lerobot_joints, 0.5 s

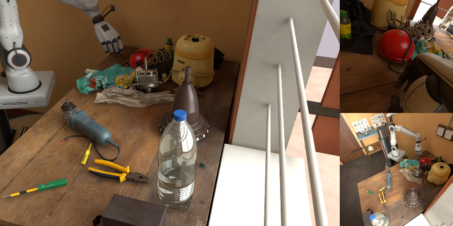R joints -23 -2 119 -64 67 99, 573 76 784, 23 10 -97, 41 -91 0, 5, tips 24 47 155, 25 86 157, 9 62 105, -14 57 94, -30 55 84. Torso joints 239. Base. Camera 589 -1586 1511, 14 81 -56, 99 -15 3
{"j1.pos": -23.2, "j2.pos": -1.6, "j3.pos": 118.7, "j4.pos": -64.0, "j5.pos": 67.0, "j6.pos": 99.2, "grip.pos": 4, "thumb_x.pos": 24.1, "thumb_y.pos": 47.4, "thumb_z.pos": 154.7, "index_x.pos": 25.3, "index_y.pos": 86.1, "index_z.pos": 156.7, "middle_x.pos": 9.2, "middle_y.pos": 61.7, "middle_z.pos": 105.5, "ring_x.pos": -14.3, "ring_y.pos": 57.1, "ring_z.pos": 93.6, "little_x.pos": -30.3, "little_y.pos": 55.4, "little_z.pos": 84.2, "t1.pos": 238.5, "forward.pos": 0.0, "left.pos": 0.0, "turn_left.pos": 0.0}

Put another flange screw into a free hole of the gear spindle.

{"j1.pos": -22.4, "j2.pos": 2.1, "j3.pos": 117.5, "j4.pos": -63.9, "j5.pos": 62.2, "j6.pos": 100.1, "grip.pos": 4, "thumb_x.pos": 24.2, "thumb_y.pos": 47.5, "thumb_z.pos": 154.7, "index_x.pos": 25.3, "index_y.pos": 85.8, "index_z.pos": 156.6, "middle_x.pos": 9.1, "middle_y.pos": 61.9, "middle_z.pos": 105.3, "ring_x.pos": -14.3, "ring_y.pos": 57.1, "ring_z.pos": 93.5, "little_x.pos": -29.9, "little_y.pos": 55.3, "little_z.pos": 84.3, "t1.pos": 238.6, "forward.pos": 0.1, "left.pos": -0.1, "turn_left.pos": 0.0}
